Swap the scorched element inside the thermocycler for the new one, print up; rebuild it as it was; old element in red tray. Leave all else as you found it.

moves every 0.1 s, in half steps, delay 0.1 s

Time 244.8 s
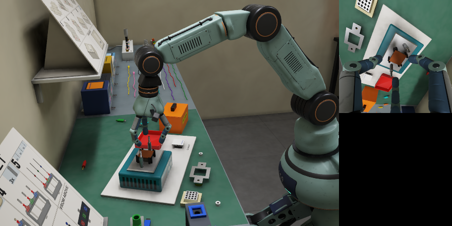C524 R479625479494600502403494522066t500459646i536520646m464521646e564542501

R498502502
hold
hold
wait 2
R500520500
R498540502500500502500
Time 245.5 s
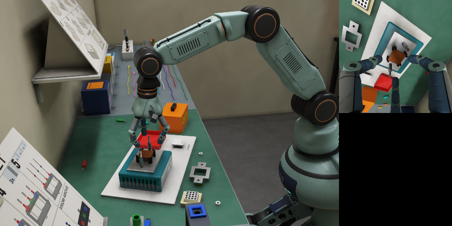C524 R478626480494600502403493522066t500459646i536520646m464521646e563542501

R498552502
R500554500
R500542500
R500528500
R502514500
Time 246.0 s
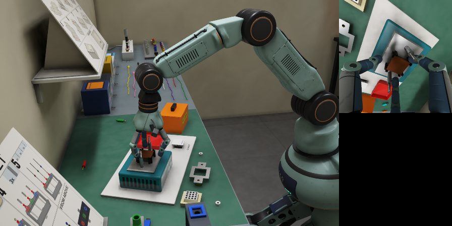C524 R478638480493600502403493522066t500459646i536520646m464521646e561545501

R500504500
hold
Rt500506500i495498500m505497500
R500500500t500512500i490495500m510494500
Rt500512500m510494500
Rt500512500i490495500m510494500
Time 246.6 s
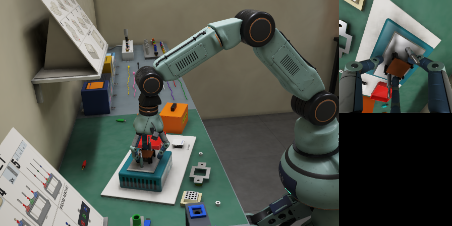C524 R478640480493600502403493522058t500464647i533519646m468518647e560545500

Rt500512500i496498500m501500500
Rt500504500i499500500m502499499
Rt500500499i494498498m507497498
Rt500501497i490495496m512494496
Rt500504497i488494495m513493495
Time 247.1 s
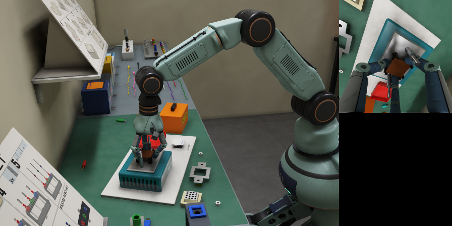C524 R478640480493600502403492522043t500476646i529516647m472515647e560545500

Rt500504498i488495496
Rt500502499m512495496
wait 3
R500498500
R500486500
R500474500m512496496
R502462500
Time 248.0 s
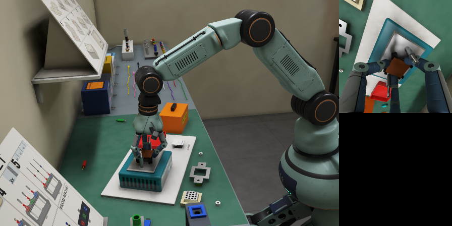C524 R477639480493600502403493522040t500477644i528514646m473513646e560545500

R500458500
R500458500
R500466500m512497496
R500480500
hold
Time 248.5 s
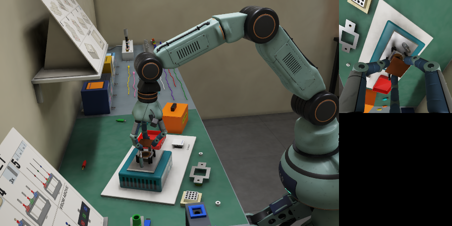C524 R478629480493600502403492522040t500477644i528514646m473513646e563543501

hold
hold
R508482493
R520468482
R543480462500498500500
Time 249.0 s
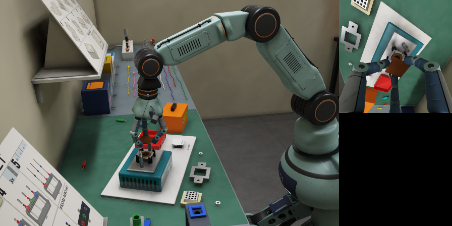C524 R479626479493600502403493522040t500477644i528514646m473513646e564542501

R563504444m512498497
R569526439
R566544441
R561556444m513497496
R557558447
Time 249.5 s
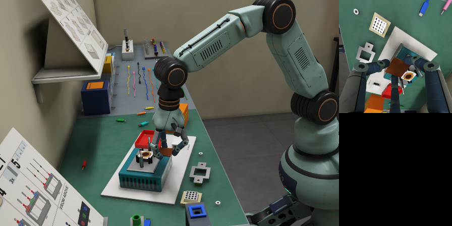C524 R496631464492600502403492521040t500477644i528514646m473513646e573536498

R559562447i488497497
R558564449
R551568454
R543570460
R525560477
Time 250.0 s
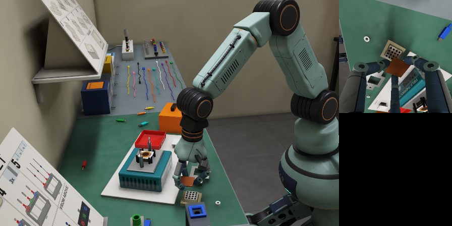C524 R511649451493600502403492521040t500477644i528514646m473513646e574537493

R508544493i491498497m509498497
R502524498t500501500i497499499m503499499
R500508500t500499500i501501500m499501500
Rt500497500i503502500m497502500
Rt500494500i504503500m496503500
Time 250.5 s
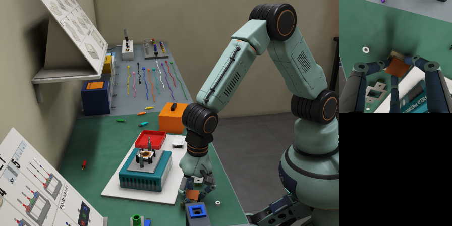C524 R513657449493600502403493521042t500477644i529514646m472514646e571540489

Rt500487501i508506500m493506500
Rt500488502i504504500m495504500
Ri501503500m498503500
R500496500t500496501m500501500
R500478500
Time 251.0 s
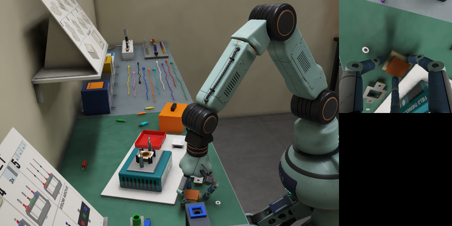C524 R513657449493600502403493521061t500463646i535519646m466519646e571540489

R498456502t500496500i502501500m498501500
R484438515
R469430530m498501500
R454430543
R446432550
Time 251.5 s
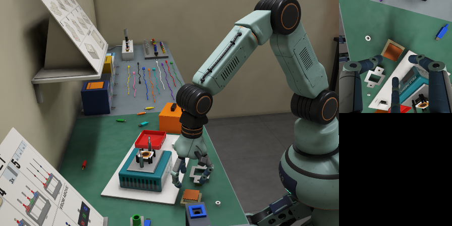C524 R508643453493600501403493521066t500459646i536520646m464520646e575536494

R441436553
R439440554
R437448556
R436458558
R433474561
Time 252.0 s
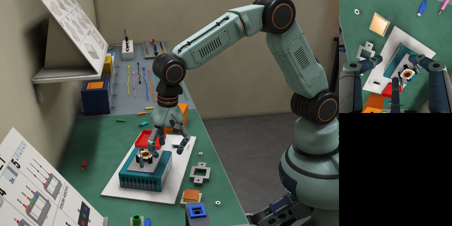C524 R491626468493600501403493521067t500459646i536520646m464520646e573536499

R436490558
R452504543
R470512524
R487510512
R495506505
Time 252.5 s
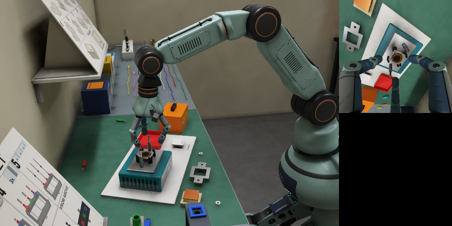C524 R478626479493600501402493521067t500459646i536520646m464520646e564542501

hold
hold
R500500500
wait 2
R500520500
R500544500
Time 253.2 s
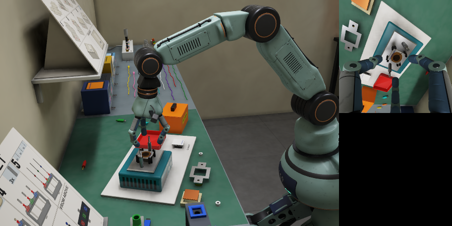C524 R478627480493600502403493521067t500459646i536520646m464520646e564542501

R500556502
R500558502
R500546500
R500532498
R500516500
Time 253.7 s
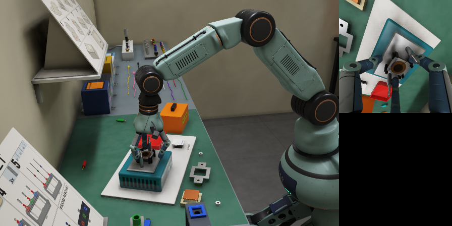C524 R478640480493600502403493521067t500459646i536520646m464520646e560545501

hold
hold
Rt500505500i495498500m505497500
Rt500511500i490495500m510494500
Rt500511500i490495500m510494500
Rt500511500i490494500m510494500
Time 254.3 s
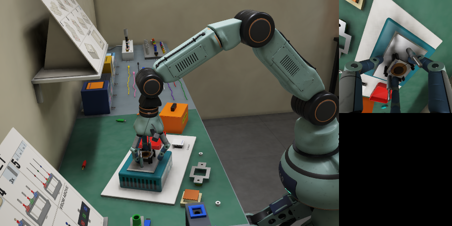C524 R478642480493600502403493521058t500463646i533519646m468518647e560545500

Rt500511500i496498500m504498500
Rt500511500i501501500m500501500
Rt500500499i496498498m505498498
Rt500499498i491496497m510495496
Rt500502497i486493495m514492495
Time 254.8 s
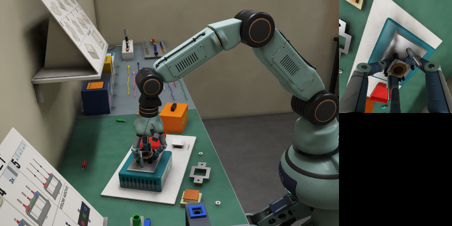C524 R478641480493600502403493521043t500478646i529516647m472516647e560545500

Ri487493496
Rm513494496
hold
Ri487495496
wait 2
R500500500m513495496
R500498502
R500486502
R500470500i487496496
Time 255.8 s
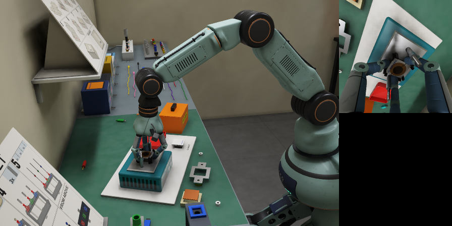C524 R478641480493600502403493521040t500478644i528514646m473513646e560545500

R500458500
R502454500m512496496
R500454500
R500462500
R500478500
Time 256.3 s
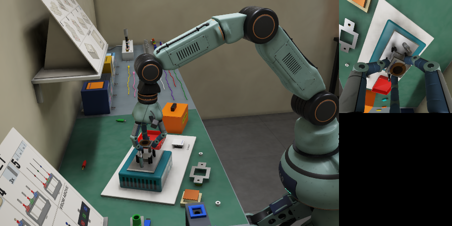C524 R478630480493600502403493521040t500477644i528514646m473513646e563543501

Rm513497496
hold
hold
R500482510i487497496
R499468524
R498476555
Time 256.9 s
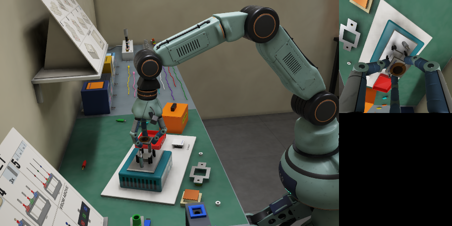C524 R477627481493600502403493521040t500477644i528514646m473513646e563542502

R498494584
R495504597
R495510597
R496526591502498498500
R498544585
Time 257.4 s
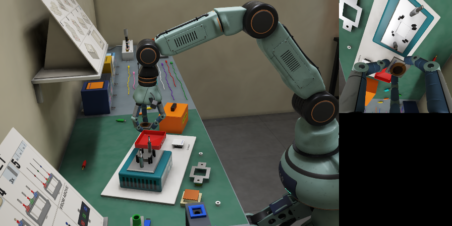C524 R476625503493600501403493521040t500477644i528514646m473513646e565540509

R497558581
R498564577
R498568575
R496570573500498502500
R496570565
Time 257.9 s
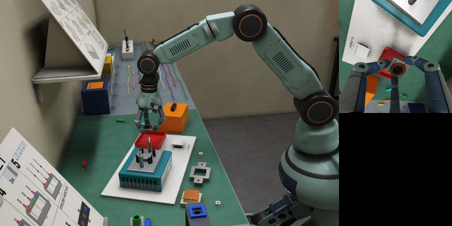C524 R475640525494600502402494520040t500477644i528514646m473513646e559544516

R498568555
R499556531
R500544508t500502499i490498497m510498497
R500526500t500501500i497499499m503499499
R500510498t500499500i501501500m499501500
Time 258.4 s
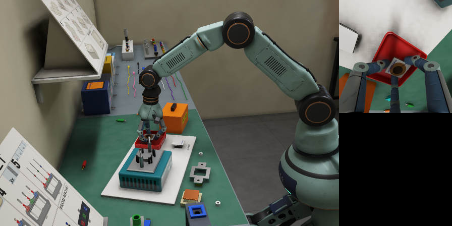C524 R475657536493600501402493519040t500477644i528514646m473513646e553551522

Rt500497500i503502500m497502500
Rt500495500i504502500m496502500
Rt500489501i505505500m495504500
Ri502503500m497504500
Rt500492501i499502500m499503500
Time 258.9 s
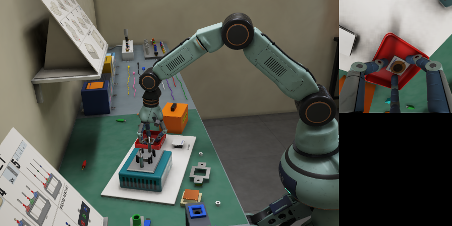C524 R475658536493600501402493519050t500472645i533516646m469515647e553551522

R500496500t500495501
R500480500t500495501
R506462499t500492501i504502500m496503500
R532456493t500495500
R559458484t500497500
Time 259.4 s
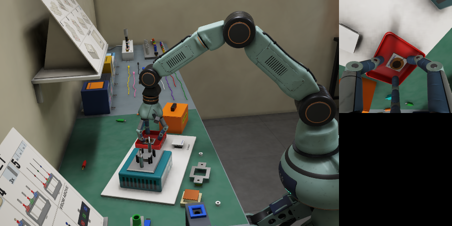C524 R475654536493600501402493519060t500462646i532519646m467519647e555549521

R578470478500502500500
R587486478500502498500
R587492478500502498500
R580494479
R556502486
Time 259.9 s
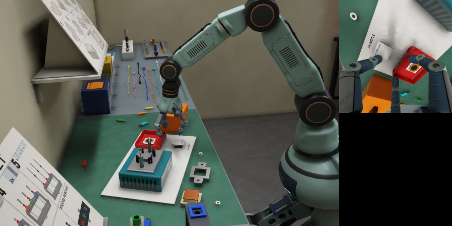C524 R496647531493600502402492521067t500459646i536520646m464521647e572535517

R530508492
R515508495
R507504497
R502502498
hold
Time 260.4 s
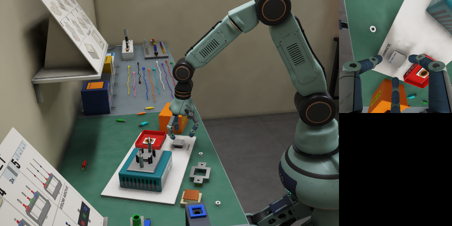C524 R505648529493600502402493521067t500459646i536520646m464521647e577532516

hold
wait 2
R500514502
R500530502500502500500
R500536502
R500538500
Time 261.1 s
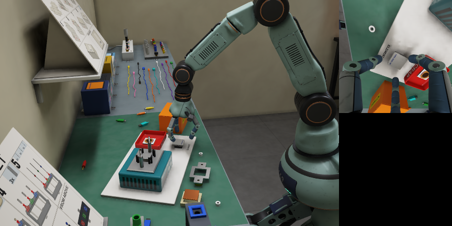C524 R505651529493600502403493522067t500459646i536520646m464521647e575533516

R500530500
R498520500
R500510500
R500504500
hold
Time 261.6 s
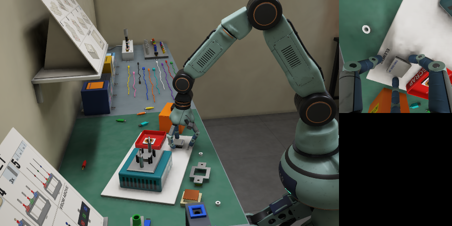C524 R505658529493600502403493522067t500459646i536520646m464521647e571536517

Rt500505500i495498500m505497500
Rt500512500i490495500m510494500
Ri490495500m510494500
Rt500512500i490494500m510494500
Rt500504500i499499500m501499500
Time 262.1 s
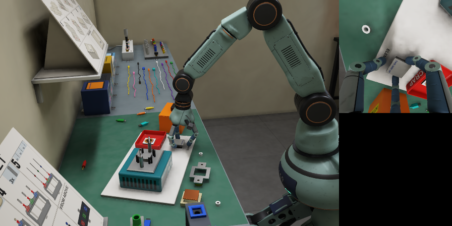C524 R505658529493600502403493522048t500469646i529516647m471516647e571536517

Rt500501499i495498498m506498498
Rt500504497i488495495m512494495
Rt500511495i481490492m519490491
Rm519491492
hold
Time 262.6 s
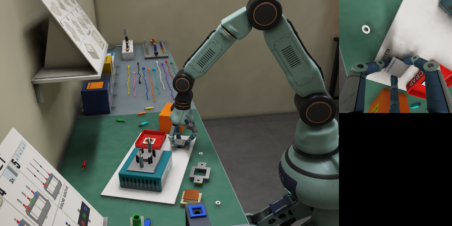C524 R505658529493600502403493522040t500476644i528512645m473512645e571536517

R500498500t500506498i481494493
R500490500
R500480500
R500476500m519494493
R500478500
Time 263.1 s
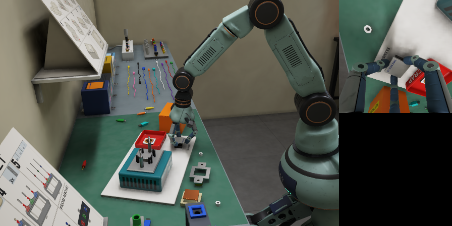C524 R505655529493600502403493522039t500476644i528512645m473511645e573535517

R500488500
Rm519495493
hold
hold
R491482486
R482464469
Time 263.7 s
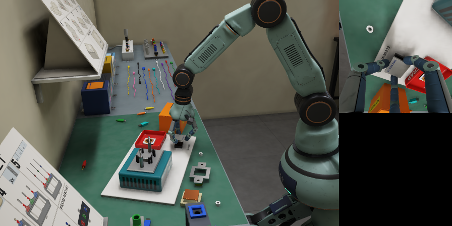C524 R505653529493600502403493522039t500477644i528512645m473512645e574534516

R473446453i480495493
R467434444
R463428437
R461428434
R460432432498498500500
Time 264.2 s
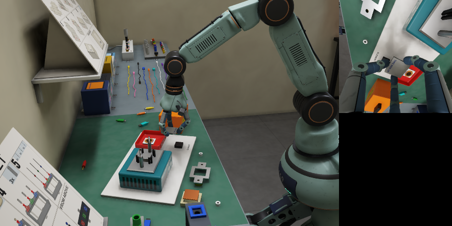C524 R496636514493600502403493522039t500477644i527513645m473512645e577532512

R460442430
R455460425
R449478415m519495493
R449494413
R452502418
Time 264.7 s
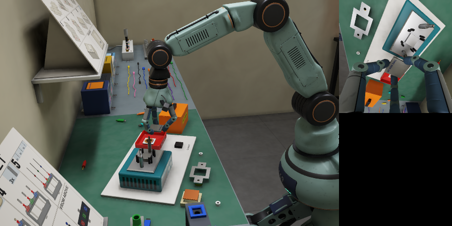C524 R484624493494600502402493521039t500477644i527513645m473512645e572536507

R464506439m520496493
R477508462
R488506481
R493504492
R498502498
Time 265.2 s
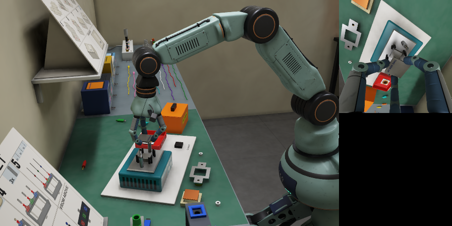C524 R477626480494600502402493521039t500477644i528513646m473512645e563543501

hold
Ri479495493
hold
hold
R502514500i479495492
R502532500500502500500
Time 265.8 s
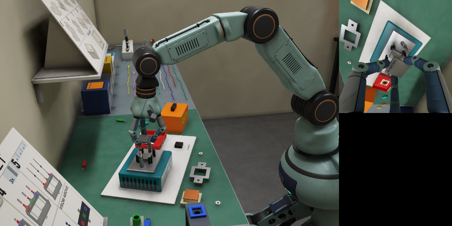C524 R477626480493600501402493521039t500477644i527513646m473512645e563543501

R500544500
R500546500
R500536500
R500524500
R500516500m520496493
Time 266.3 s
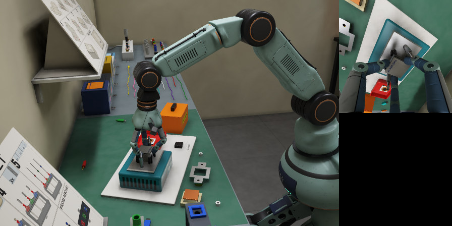C524 R477637480493600501403493522039t500477644i527513646m473512646e560545501

R500510500
R500506500
R500506500i479495492
R500508500
R500510500
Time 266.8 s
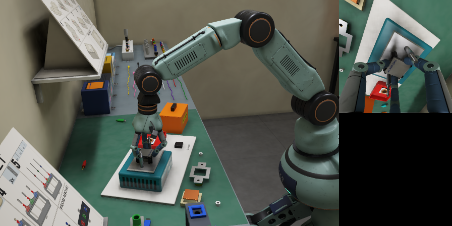C524 R477640480493600501403493522039t500477644i527513646m473513646e560545500

R500508500
R500506500t500504498i484495494m515495495
R500506500t500501500i494499499m505499499
Rt500499500i501501500m499501500
Rt500497500i503502500m498502500
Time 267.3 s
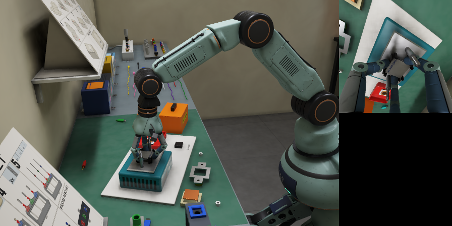C524 R477642480493600501403493522040t500477644i528514646m472513646e559546500

Rt500495500i504503500m496503500
Rt500487501i507506500m493506500
Rt500488502i507507500
Rt500491502i507507501m497504501
R500496500i503504501
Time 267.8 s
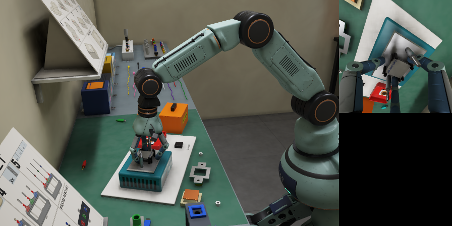C524 R477642480493600501403493522061t500464645i535519646m465518646e559546500

R500474500t500498501i498500501
R500448498t500496500i499499500m499501500
R508424493i499499500
R519414486t500497500
R545446463m499501500
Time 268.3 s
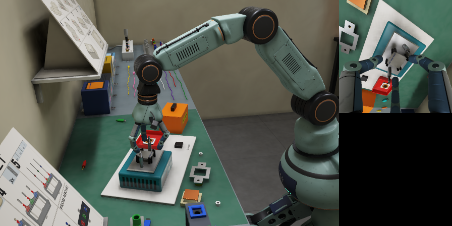C524 R478629479493600501403493522066t500459646i536521647m464520647e562543501

R569486439
R576522431
R574542434500498500500
R571554438
R569558439
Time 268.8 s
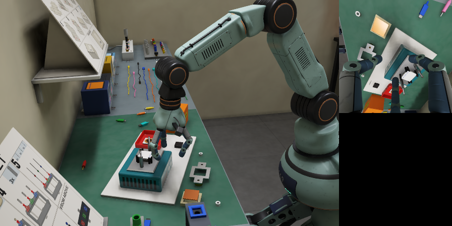C524 R497630463492600502403492521067t500458646i536521647m464521647e573536498

R566560441
R561558446
R546548459
R525536477
R512522490
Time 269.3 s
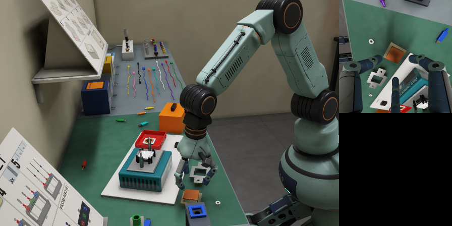C524 R513645450493600502403492521067t500458646i536521647m464521647e576536493

R505510495
hold
R500500500
hold
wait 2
R500514500500498500500
